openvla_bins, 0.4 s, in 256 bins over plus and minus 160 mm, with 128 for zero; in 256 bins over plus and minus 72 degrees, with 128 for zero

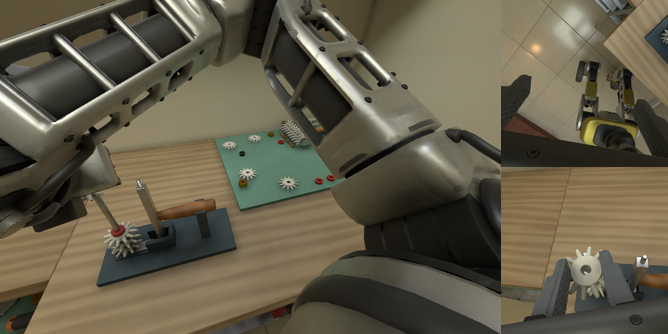R -242 25 285, -42 11 90, 85 -32 43, 32. L -396 -8 -39, 0 80 60, 70 -43 58, 110. Base. Head -46 37. Camera 1270, 0 -80 -60

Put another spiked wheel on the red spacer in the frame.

118 121 142 128 128 128 60 128 128 128 128 128 128 255 128 128 128 128 128
